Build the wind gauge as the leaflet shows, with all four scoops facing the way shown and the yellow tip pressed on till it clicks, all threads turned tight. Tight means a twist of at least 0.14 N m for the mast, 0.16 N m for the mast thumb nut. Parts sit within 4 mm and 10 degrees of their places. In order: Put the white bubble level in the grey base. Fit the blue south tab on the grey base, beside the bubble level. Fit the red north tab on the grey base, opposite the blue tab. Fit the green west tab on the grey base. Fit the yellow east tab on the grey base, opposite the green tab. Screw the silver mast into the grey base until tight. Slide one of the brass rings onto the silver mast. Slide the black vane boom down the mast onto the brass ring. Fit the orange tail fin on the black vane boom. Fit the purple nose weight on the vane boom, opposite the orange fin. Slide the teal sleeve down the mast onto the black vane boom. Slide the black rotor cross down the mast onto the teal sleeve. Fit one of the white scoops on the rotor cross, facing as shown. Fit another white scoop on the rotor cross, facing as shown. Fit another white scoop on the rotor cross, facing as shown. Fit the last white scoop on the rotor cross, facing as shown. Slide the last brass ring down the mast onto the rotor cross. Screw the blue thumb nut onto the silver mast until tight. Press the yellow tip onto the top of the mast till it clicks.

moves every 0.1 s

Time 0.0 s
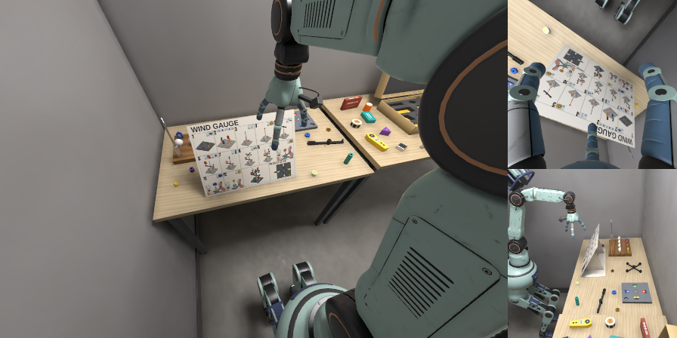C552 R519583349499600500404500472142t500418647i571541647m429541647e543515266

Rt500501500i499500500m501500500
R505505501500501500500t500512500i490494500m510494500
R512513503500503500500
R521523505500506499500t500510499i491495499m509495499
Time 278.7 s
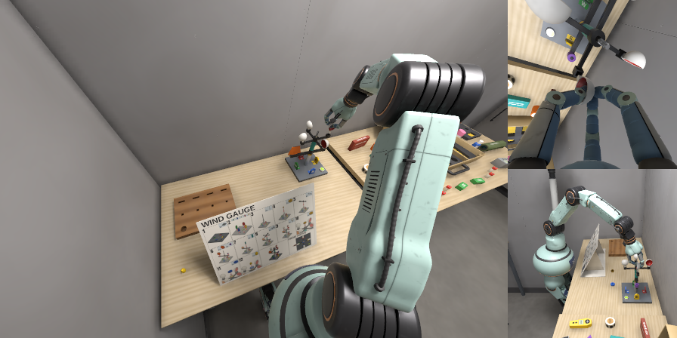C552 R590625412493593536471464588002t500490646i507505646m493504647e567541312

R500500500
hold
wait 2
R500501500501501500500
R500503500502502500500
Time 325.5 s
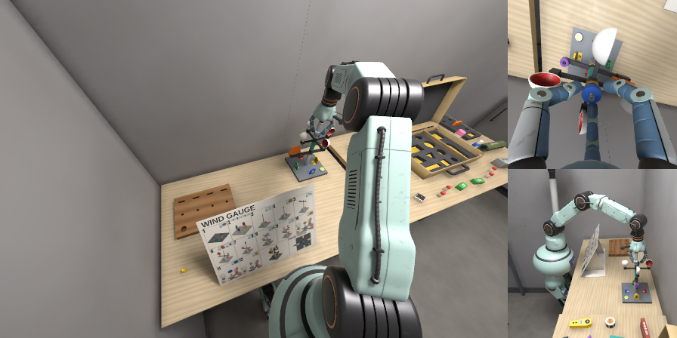C552 R575632404500600501400500494037t500473646i523514647m477513647e560550321

R500500500500442499500
R500500500499444499500
R500500500499451499500
R500500500500461500500
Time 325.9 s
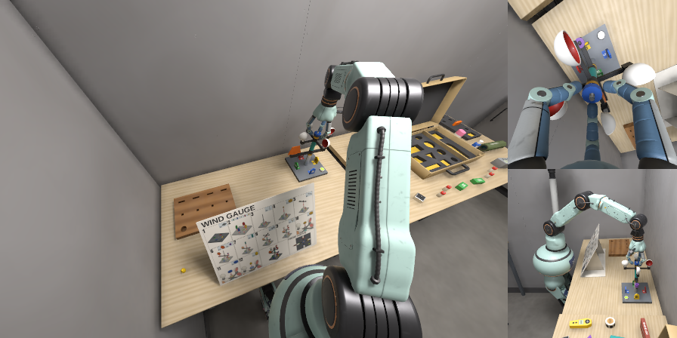C552 R575632404501600501445501416037t500473646i523514647m477513647e559550321

R500500500500478500500
hold
hold
hold
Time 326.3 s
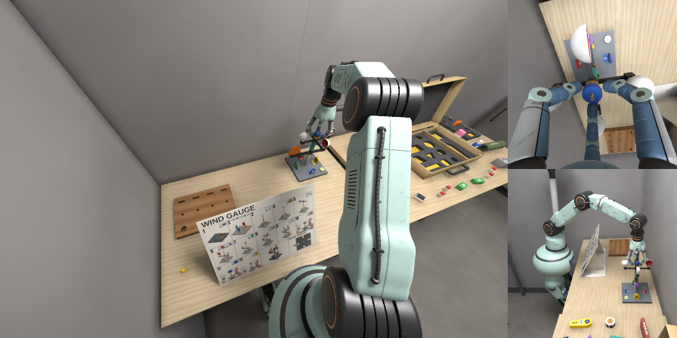C552 R575632404501600501463501407037t500473646i523514647m477513647e560550321

R500500500500503500500t500505500i495497500m505497500
R500500500500509500500
R500500500500522500500t500505500i495497500m505497500
R500501500500535501500t500499500m505497500
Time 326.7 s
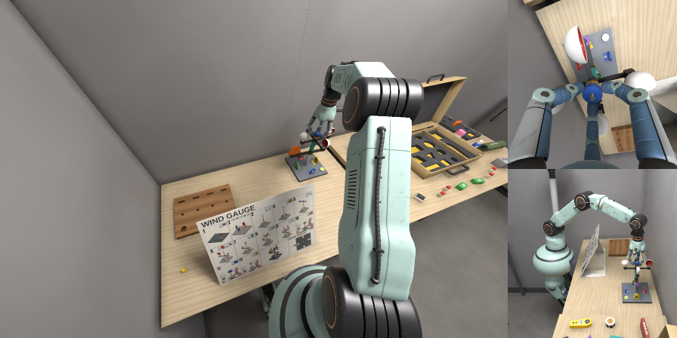C552 R575632404501600501448501415030t500477647i520511647m481511647e560550321

R500501500501546501500t500503499i494498498m504497498
R500501500501554500500t500508497i489495495m509494495
R500500500500556500500t500513495i484492492m514491492
R500500500500557501500t500513495i484492492m514491492
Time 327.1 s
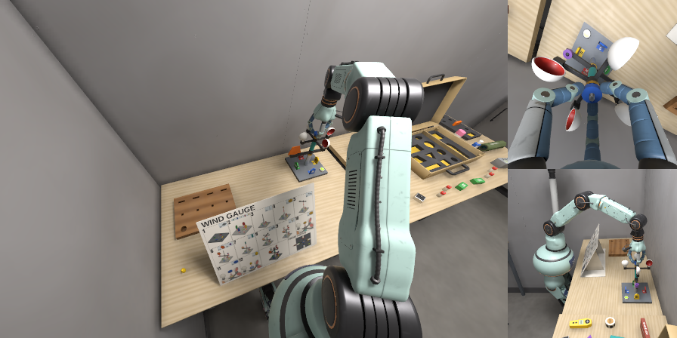C552 R575633404501600501403501475027t500478647i519510647m482511647e560550321

R500500500501558501500
R500500499501558500500
R500500499500558500500
R500500500500558501500i486491493
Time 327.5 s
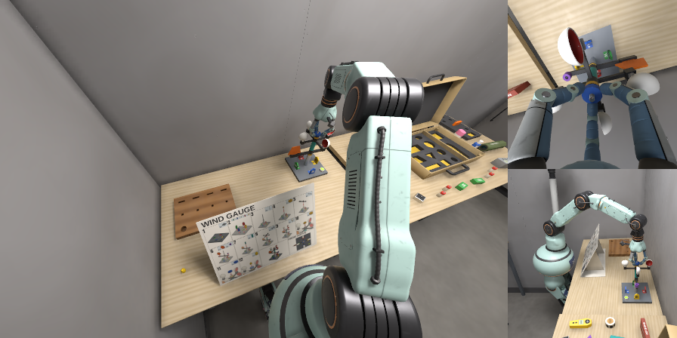C552 R575633404501600501419500558026t500478646i518511646m482510646e560550321

R500500500501557501500
R500500499501558501500
R499500499501558501500
R499500500501557500500
